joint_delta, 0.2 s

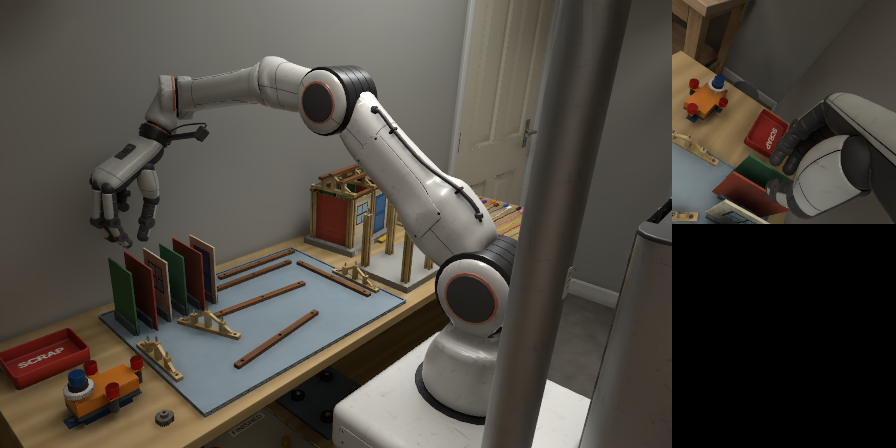R joints -6 45 56 9 93 -118, 722 202 211, -1 -1 -100, 2 100 -1, 16, tips 22 48 177, 34 85 178, 9 85 178, -14 57 94, -30 56 85. Torso joints 580. Base. Camera -208 623 616, 63 -69 -36, -73 -68 4

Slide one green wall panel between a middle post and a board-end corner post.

R481524486521468520501t500500500m500500500r500500500l500500500 B500500500
